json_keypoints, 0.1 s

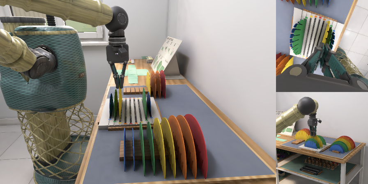R 560 -295 150, 1 -3 -100, -96 -29 0, 2. Camera 781 -879 364, -22 90 -38, 97 24 -1
{"arm": {"points": [558.1, -291.1, 270.3, 570.1, -292.0, 150.4, 549.5, -298.3, 150.3]}}

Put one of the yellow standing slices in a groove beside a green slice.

{"arm": {"points": [556.8, -289.6, 262.0, 568.3, -290.2, 142.1, 549.2, -296.1, 142.0]}}
